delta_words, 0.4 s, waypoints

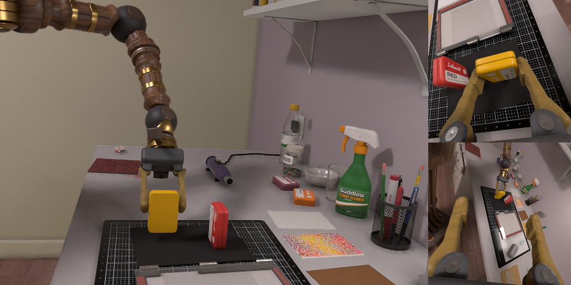R -350 4 465, 40 40 82, 89 -38 -25, 100. L -76 309 818, 14 65 -75, -98 0 -18, 55. Camera 392, 2 21 98, 100 -8 0

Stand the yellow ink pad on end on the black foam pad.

R tipaway 0 L right 2 down 16 tipaway 0 close 10
